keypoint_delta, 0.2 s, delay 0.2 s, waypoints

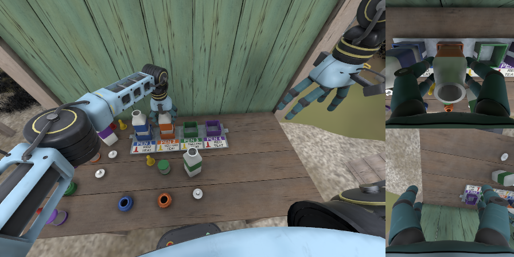R 311 276 292, 0 100 0, -97 0 -24, 112, tips 19 -66 131, 19 66 131, -19 66 131, -19 -66 131. L -127 497 442, 0 100 1, 100 0 7, 49, tips 19 33 130, 19 -33 131, -19 -32 131, -19 33 131. Base. Camera 616, 0 79 62, 100 0 0

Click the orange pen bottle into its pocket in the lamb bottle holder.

R499500503500500499500501499 L498496500487500499516501499t500478495i500535488m500535488r500465488 B500500500
